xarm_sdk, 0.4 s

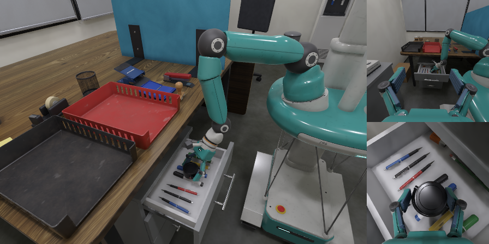R 399 -484 534, 49 -35 -80, -58 -81 -1, 76. L 428 77 979, 6 -100 -7, -100 -6 -3, 96. Camera 863 -265 1184, -71 -37 -61, -43 90 -4
right.set_servo_cartesian([398.9, -484.2, 534.2, -179.6, -36.8, -35.8])
right.set_gripper_position(669)
left.set_servo_cartesian([428.3, 77.0, 978.7, -157.0, -85.6, -109.4])
left.set_gripper_position(850)

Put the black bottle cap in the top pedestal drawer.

right.set_servo_cartesian([397.4, -486.0, 526.4, -179.7, -36.8, -35.8])
right.set_gripper_position(821)
left.set_servo_cartesian([428.0, 77.1, 978.8, -156.5, -85.6, -109.9])
